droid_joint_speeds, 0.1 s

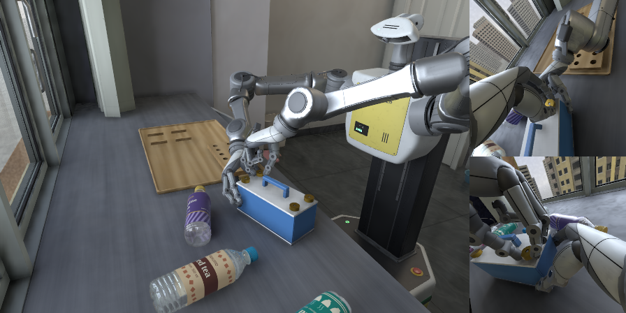R joints 80 49 -93 103 26 -11 132, 673 60 40, -17 80 -57, 98 20 0, 85, tips 10 1 134, 26 105 137, 8 98 136, -11 46 60. L joints 115 57 -109 113 94 -30 30, 645 57 107, 1 1 -100, -62 78 0, 14, tips 16 -35 134, 26 -64 135, 7 -66 136, -11 -47 60. Torso joints 481. Base. Camera 1076 702 521, -43 -79 -43, -88 48 0

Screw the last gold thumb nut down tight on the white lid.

[0.04, 0.02, -0.01, 0.02, 0.02, 0.00, 0.01, 0.32, 0.000, 0.000, 0.000, 0.000, 0.000, 0.000, 0.000, 0.000, 0.000, 0.000, 0.000, 0.000, -0.97, -0.09, 1.52, -0.73, 1.27, -1.19, -2.82, 1.00, 0.000, 0.002, -0.009, 0.000, 0.000, 0.000, 0.000, 0.000, 0.000, 0.000, 0.000, 0.000, -0.015, 0.000, 0.000, 0.00]
